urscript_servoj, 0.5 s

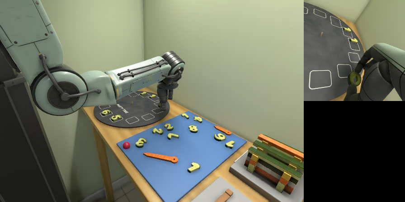R joints -57 5 92 29 -73 -54, 252 458 913, 0 1 -100, -30 95 1, 20, tips 23 29 129, 23 83 130, 8 53 80, -14 51 71. Torso joints 827. Base. Camera 415 -185 1270, -28 85 -44, 95 32 0
servoj([-0.9864, 0.0820, 1.6052, 0.5144, -1.2789, -0.9368])
rq_move(210)
set_thumb([0.023, 0.029, 0.129])
set_index([0.023, 0.083, 0.130])
set_middle([0.008, 0.053, 0.080])
set_ring([-0.014, 0.051, 0.071])
set_torso([0.827])
set_base([0.000, 0.000, 0.0000])

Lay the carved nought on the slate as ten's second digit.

servoj([-1.3421, 0.0702, 1.6116, 0.1187, -1.0229, -0.1956])
rq_move(243)
set_thumb([0.023, 0.031, 0.128])
set_index([0.023, 0.080, 0.130])
set_middle([0.008, 0.053, 0.081])
set_ring([-0.014, 0.050, 0.072])
